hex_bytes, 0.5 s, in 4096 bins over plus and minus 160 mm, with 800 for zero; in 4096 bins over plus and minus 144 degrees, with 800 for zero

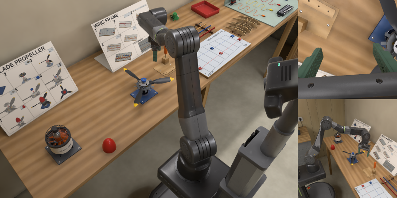R 45 889 1123, 0 100 0, -23 0 -97, 86. Base. Camera 1068, 0 75 67, 100 0 0

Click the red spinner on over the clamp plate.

6B3ED09038017FC7CC383800800800
